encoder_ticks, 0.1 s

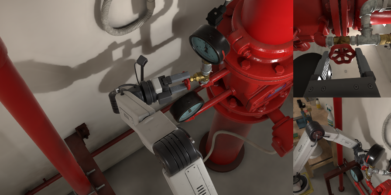R joints -1 32 104 -78 100 -136, 511 -178 1182, -26 -97 0, 7 -2 100, 53. Camera 71 183 2429, 34 -18 -92, -54 -84 -3
2041,2415,3236,1156,3191,498,53

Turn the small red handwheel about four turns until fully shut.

2041,2414,3236,1155,3192,665,44
